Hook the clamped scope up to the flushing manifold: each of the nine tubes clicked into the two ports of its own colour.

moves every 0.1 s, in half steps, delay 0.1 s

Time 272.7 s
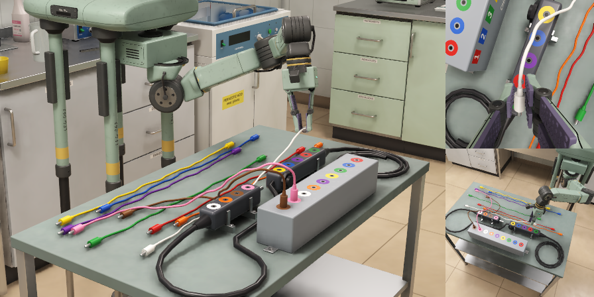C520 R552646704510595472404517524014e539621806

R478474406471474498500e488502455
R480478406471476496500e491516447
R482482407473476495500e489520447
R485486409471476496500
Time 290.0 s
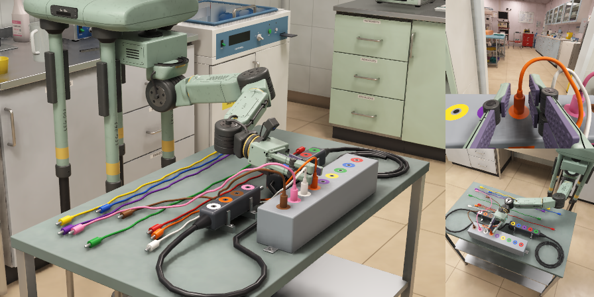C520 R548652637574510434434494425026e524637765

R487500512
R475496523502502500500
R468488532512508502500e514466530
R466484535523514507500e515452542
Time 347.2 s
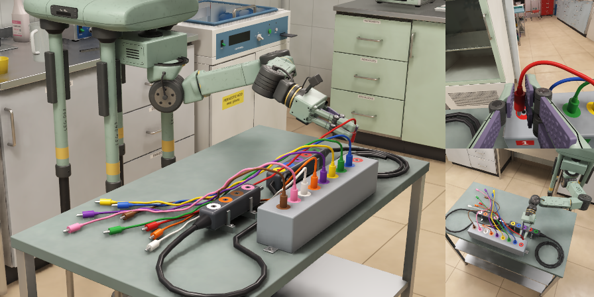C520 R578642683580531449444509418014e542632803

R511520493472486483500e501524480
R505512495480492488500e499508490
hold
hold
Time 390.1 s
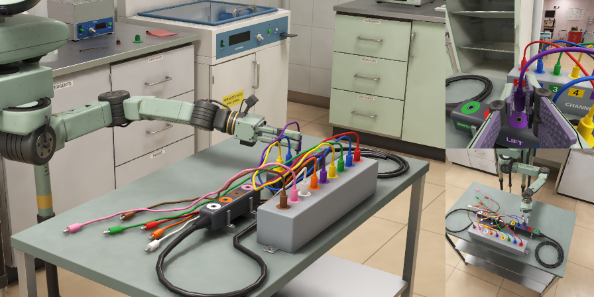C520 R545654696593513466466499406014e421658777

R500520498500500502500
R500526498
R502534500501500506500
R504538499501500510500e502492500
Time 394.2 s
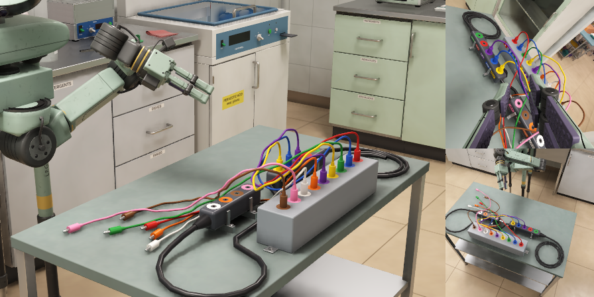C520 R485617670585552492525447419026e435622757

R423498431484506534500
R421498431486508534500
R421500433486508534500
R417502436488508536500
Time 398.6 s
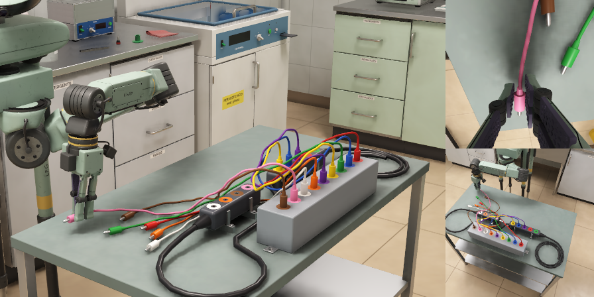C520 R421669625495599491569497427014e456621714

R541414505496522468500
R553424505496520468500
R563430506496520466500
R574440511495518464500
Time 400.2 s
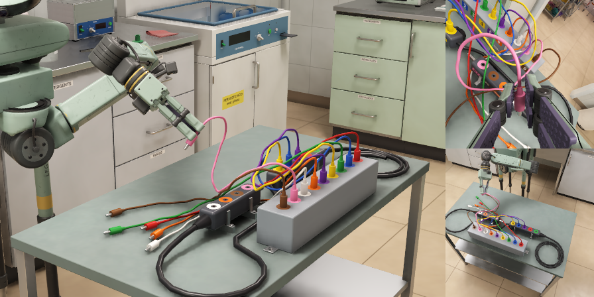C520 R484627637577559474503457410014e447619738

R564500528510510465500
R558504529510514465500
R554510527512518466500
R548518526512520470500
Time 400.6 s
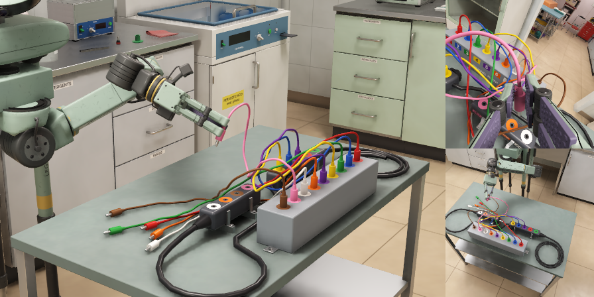C520 R498627643587540471485465408014e446628748

R541526525513522472500
R533534522513524472500
R529542519511526474500e466564553
R522552513511528478500
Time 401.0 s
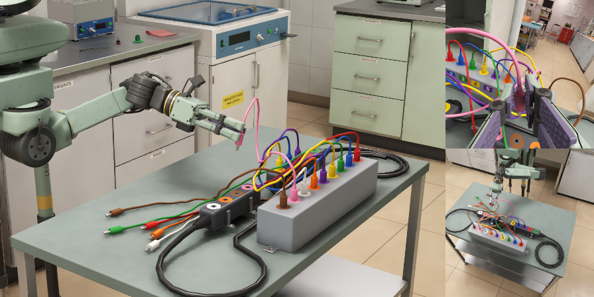C520 R507632648588524460464479409014e441641759

R516560512512530480500
R511572509512530480500e462570537
R507574505510528481500
R502550502507518489500
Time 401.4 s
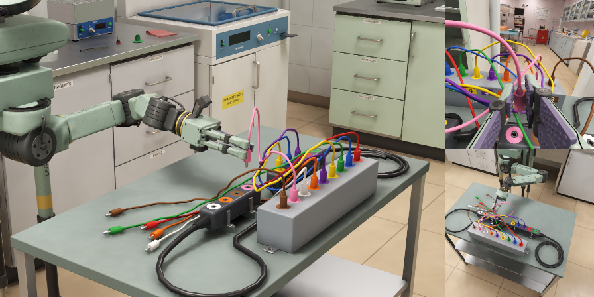C520 R511645650581514443443494418014e433655769

hold
R500500498500502500500
hold
hold
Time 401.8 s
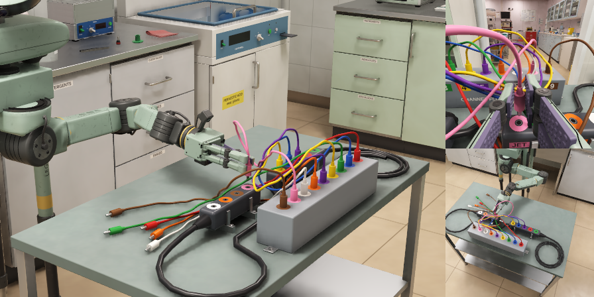C520 R511651651577512437437499423014e430661771

hold
hold
hold
hold
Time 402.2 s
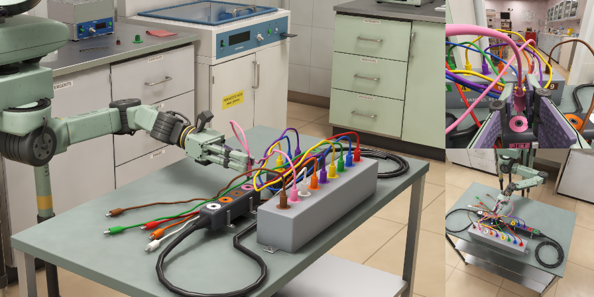C520 R512651651577511437436499423014e430661771

hold
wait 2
R500512502502500504500
R500522502e498494500
R500524502
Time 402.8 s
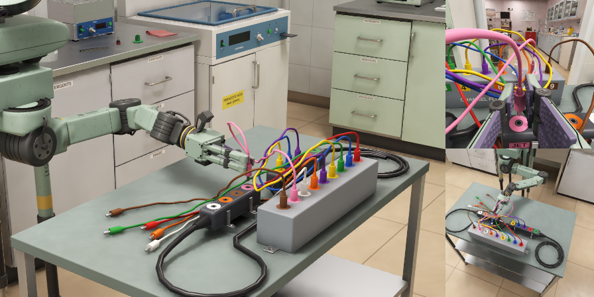C520 R511652651576513437436499423014e430661771

R500520500500500502500
R500520500
R500524500502500502500
R500528500504500503500
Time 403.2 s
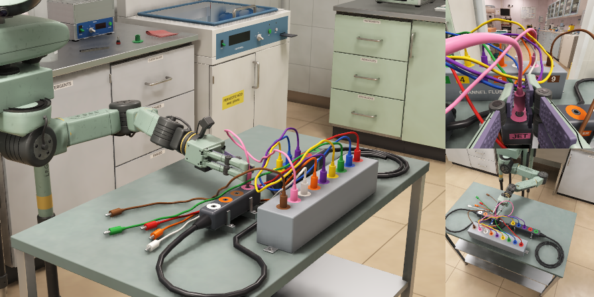C520 R512656651576513437436499423014e430663771

R502530500505500507500
R504536498505500509500
R504542498505500509500
R504536498505500509500
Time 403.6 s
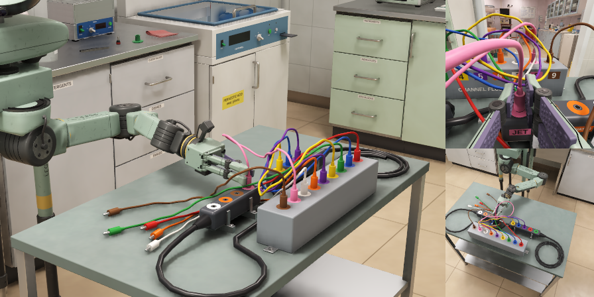C520 R512658651576514437436499423014e430665771

hold
hold
hold
hold
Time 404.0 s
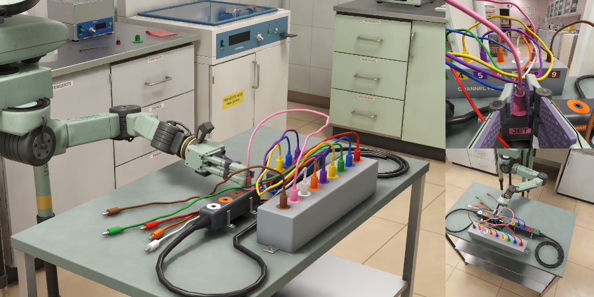C520 R512659651576514437436499423014e430666771

hold
hold
hold
R502514500505500505500e499478504
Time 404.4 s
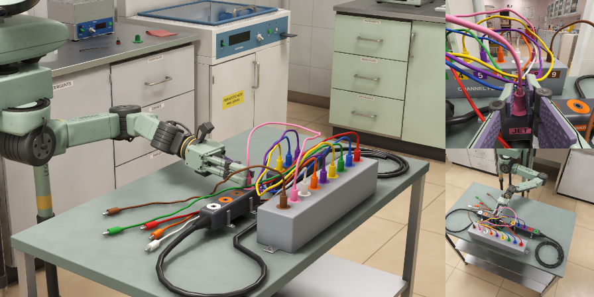C520 R512659651576513437436499423014e430666771

R500496500502500502500e497480506
R500492500e499482504
R500492500500500500511e502488498
hold
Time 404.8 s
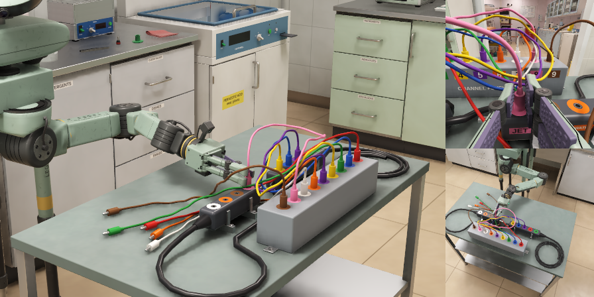C520 R512659651576515437436499423014e430664771

hold
hold
hold
hold
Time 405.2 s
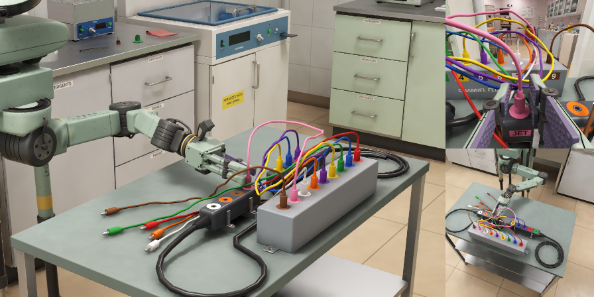C520 R512658651576514437436499423026e430663772

hold
hold
hold
hold
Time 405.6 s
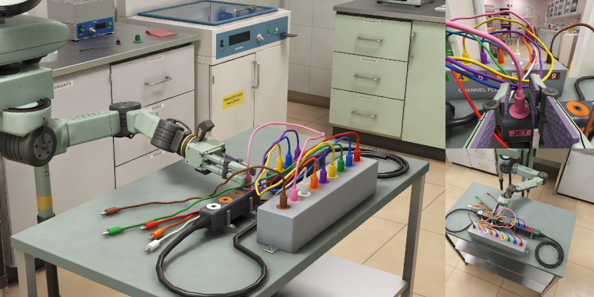C520 R512658651576514437436499423026e430663772

R485498512
R471492524500498502500
R458464536499486506500e472472520
R451438540495472511500e484452514
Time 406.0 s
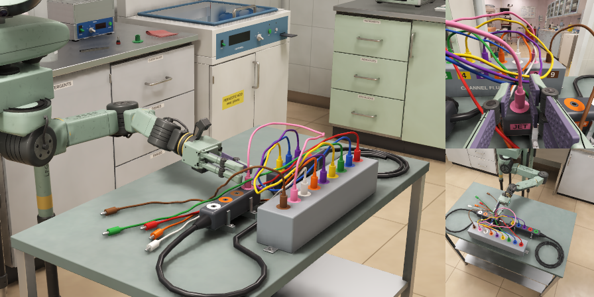C520 R509657653576514437437499423026e427663774

R449428541494464513500
R454434536492464515500e505428491
R461444525490466517500
R464448519490468519500
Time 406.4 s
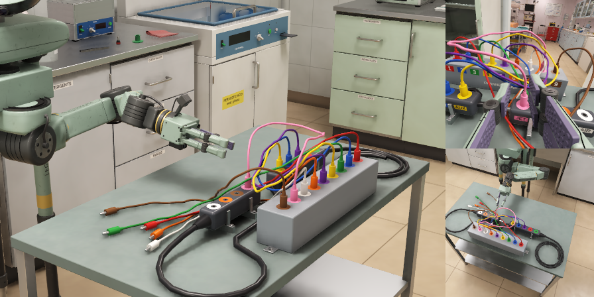C520 R499644662587519455456490411026e424651775

R469456512488470520500
R473462507487470522500
R473468497485474526500
R475474491483478528500
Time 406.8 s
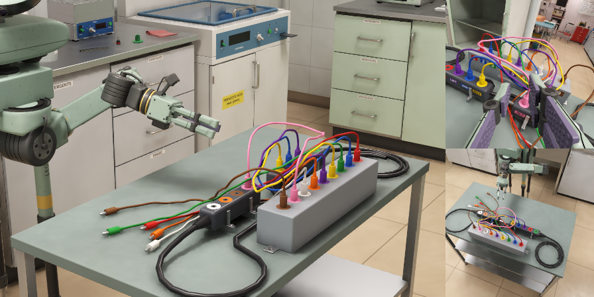C520 R492634665592530473479478405026e429637769

R474478487484480530500e523448459
R474484483486484532500
R469488480486490534500
R467492478484492534500
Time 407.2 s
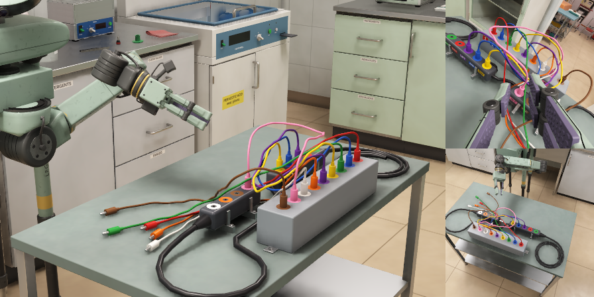C520 R486629662586547481499465406026e434626760

R465494476486494536500
R461494475488498536500
R455496475490500535500
R449498476491500537500
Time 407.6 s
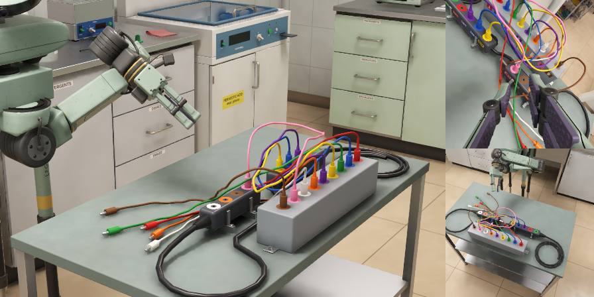C520 R478628657572566479513457411026e438622754

R445500477493500539500
R441502477497502539500
R434504476499502538500
R431508477499500538500
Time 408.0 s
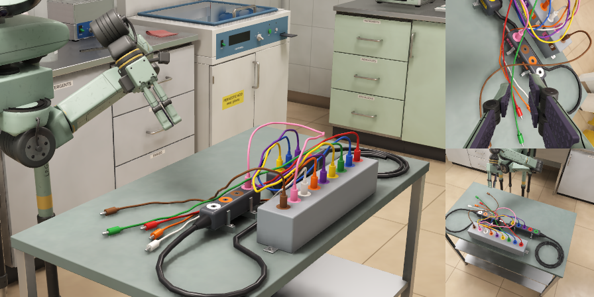C520 R466628653551582475525458413026e442620747

R431514478503498538500
R429520481505496538500
R429528483507494537500
R435536484509492537500
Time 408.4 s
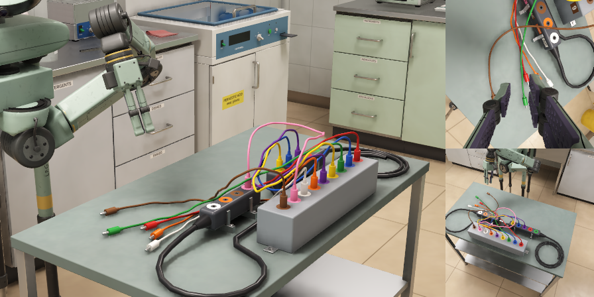C520 R451630648526594477537468413026e444616741

R444550487512490535500e517504474
R454564490514486534500e520514479
R465582492514484532500
R477586495514484529500
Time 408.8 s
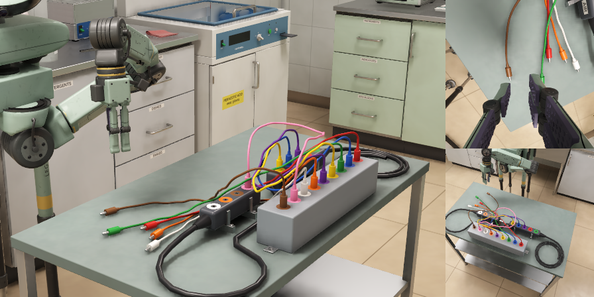C520 R439639645506599485548484414026e447617735

R488558500508490519500
hold
R500500500
hold
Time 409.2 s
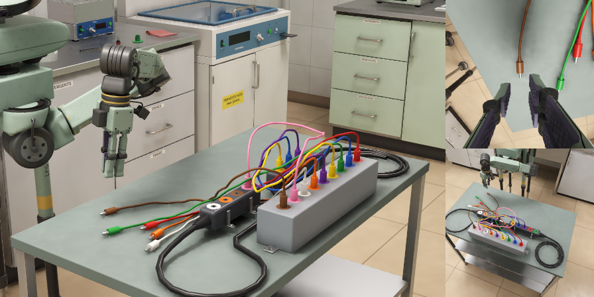C520 R435653645489599493557500418026e449620735

R502508500
R511542509500494498500
R520580516500490498500e504540528
R516592512e507548525
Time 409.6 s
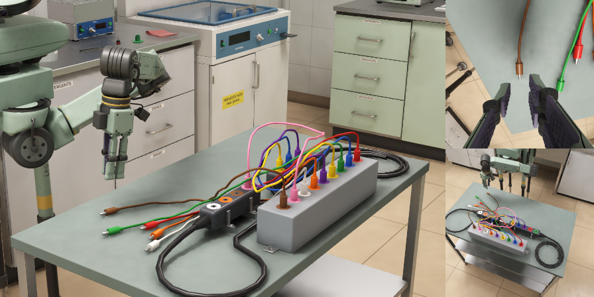C520 R436656645490599493558500419026e450622736

R506582503500498500500e508538515
R500564500e507526507
R500544500e505520505
R500526500
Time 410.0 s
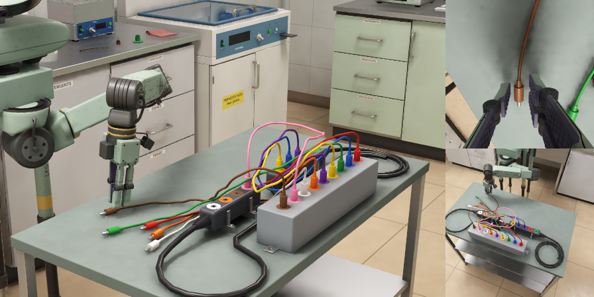C520 R438674647490599493561500421026e451630740

R500514500
hold
hold
hold
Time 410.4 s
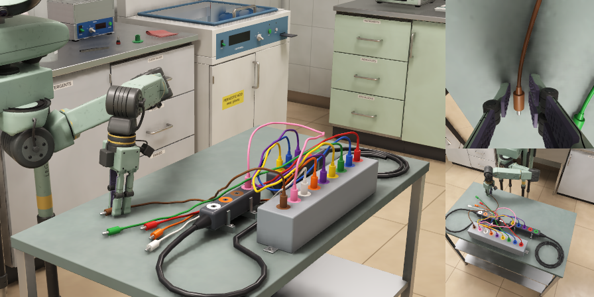C520 R438677647491599492561500421026e451632740

R500504500500500500475
hold
hold
hold
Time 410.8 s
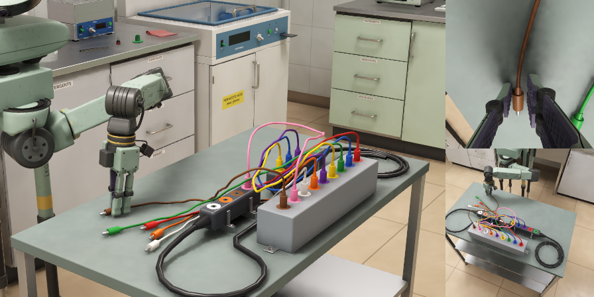C520 R438677646492599492561499421017e451632740

hold
hold
hold
hold
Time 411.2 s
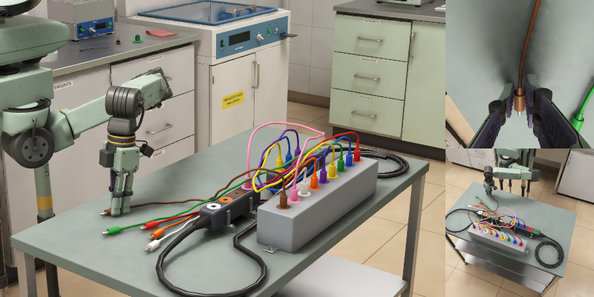C520 R438677646492599492561499421015e451632740

hold
hold
R498482502
R500458502502502500500
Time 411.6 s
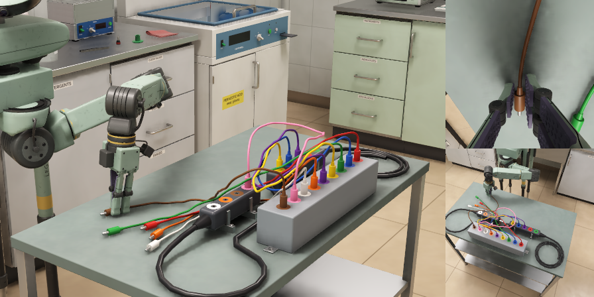C520 R438677647491599492561499420014e451632740

R504430499498510488500
R507412495495518478500
R513410492492522471500e489462491
R519418490492522471500
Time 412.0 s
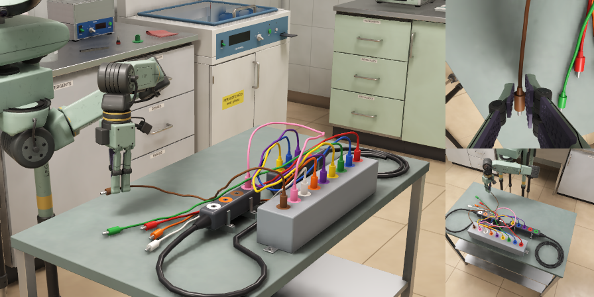C520 R439662646501600490553491416014e449625739

R526426485492520469500
R530434482492520469500
R534440480490520467500
R540446479490518467500
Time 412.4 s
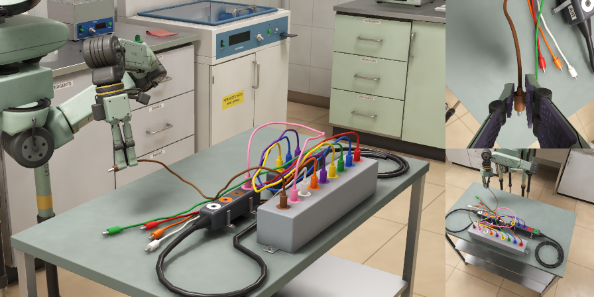C520 R445646643521596482535476410014e447618737

R544452478492514465500
R548456478492512465500
R548464478490512465500
R552468479490512465500e501508506
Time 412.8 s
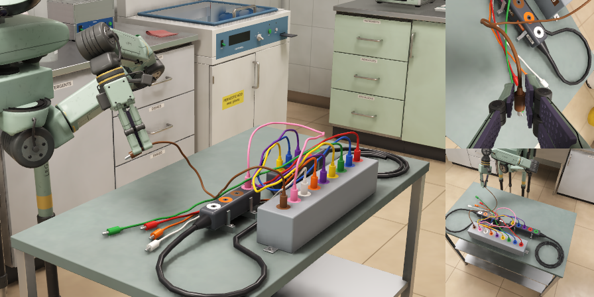C520 R454636638542587473518463409014e446616737

R556470481491510463500e501510508
R557474485493508463500
R559476489493506461500e502516512
R561478490493506461500e517538506
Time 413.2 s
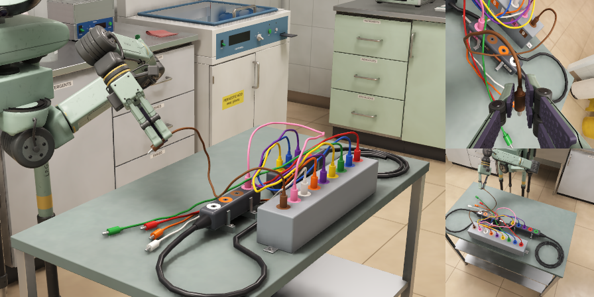C520 R466630634561571465500455411014e446617739

R562484494495506462500e517542508
R562488498497506462500e504532518
R561490506499506462500
R562494510501506462500
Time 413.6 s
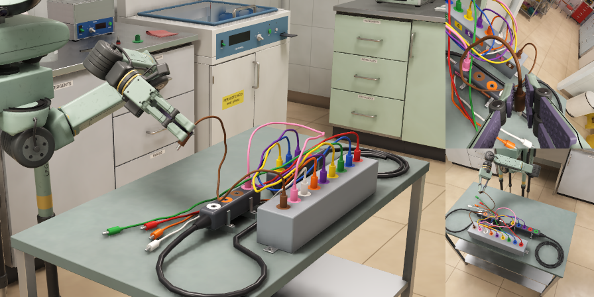C520 R480626633577550460483455412014e448624741

R560500515503508463500
R561506517505512463500
R557514521508514465500
R551522522510516468500
